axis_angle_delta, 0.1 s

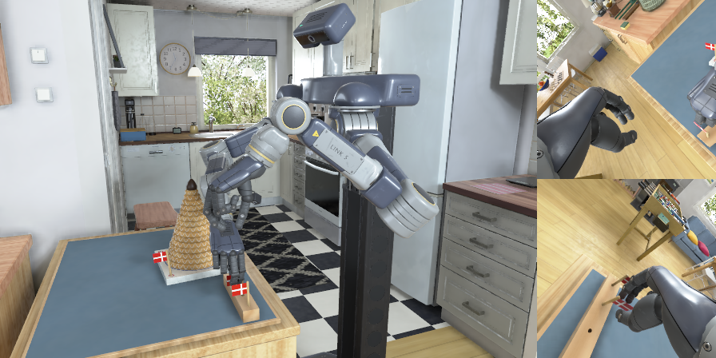R 414 229 96, 0 0 -100, 0 100 0, 17, tips 15 31 125, 24 62 125, 6 63 125, -10 41 66, -21 39 59. L 457 383 292, 0 0 -100, -98 21 0, 17, tips 15 -31 125, 24 -63 125, 6 -63 126, -10 -40 66, -21 -39 59. Base. Camera 634 1098 547, -33 -92 -22, -94 34 -1

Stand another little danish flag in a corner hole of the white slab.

right position: 0.0 0.0 -0.1; rotation: 0.76 -0.42 -0.49 0.1; gripper: 1.5; thumb: 0.0 0.2 0.0; index: 0.0 -0.2 0.0; middle: 0.0 -0.2 0.0; ring: 0.0 0.0 0.0; little: 0.0 0.0 0.0
left gripper: 1.7; thumb: 0.0 0.0 0.0; index: 0.0 0.1 0.0; middle: 0.0 0.0 0.0; ring: 0.0 0.0 0.0; little: 0.0 0.0 0.0
base: 0.0 0.0 0.0
